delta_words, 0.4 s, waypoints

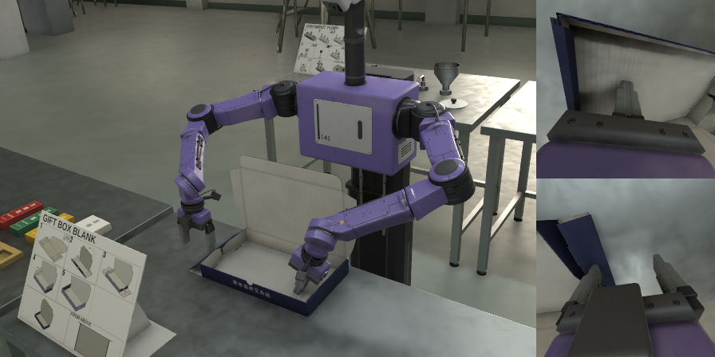R -289 940 1497, -2 100 1, -81 -2 58, 94. L 9 961 1271, -31 93 21, -76 -38 53, 0. Base. Camera 1776, -3 44 90, 100 8 0

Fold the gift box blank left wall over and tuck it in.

R right 22 up 37 near 18 tipnear 2 tipright 3 open 1 L right 1 down 12 tipright 1 B500500500
